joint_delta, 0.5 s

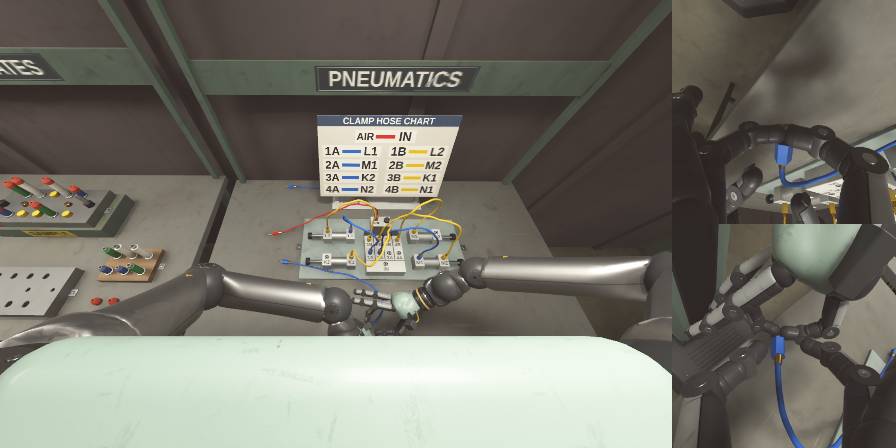R joints 56 61 -114 113 -27 20 70, 227 -112 115, -32 76 -56, 63 62 48, 29, tips 0 -24 145, 23 103 129, 0 23 146, -23 103 129. L joints 36 13 -98 112 -66 -68 23, 211 -79 68, 18 -25 -95, 83 56 1, 0, tips 0 9 128, 23 -78 145, 0 -6 130, -23 -85 143. Torso joints 925. Base. Head 0 57. Camera 123 -2 818, 54 0 -84, 0 -100 0

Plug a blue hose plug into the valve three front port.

R455472494440566535387500t500500500i500500500m500500500r500500500 L500500500501499500500500t500483487i500500500m500526477r500495497 B500500500
